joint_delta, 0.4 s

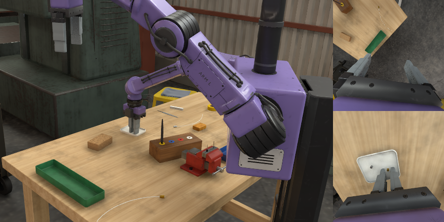R joints 87 62 65 69 -60 -75 -37, 534 -488 839, 0 0 -100, -90 44 0, 15. L joints 139 -6 22 28 47 -145 75, 569 121 1349, 0 0 -100, 0 100 0, 94. Torso joints 795. Base. Camera 165 1068 1559, 13 -92 -36, -99 -16 5

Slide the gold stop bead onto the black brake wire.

R501502498505493505504485 B500500500
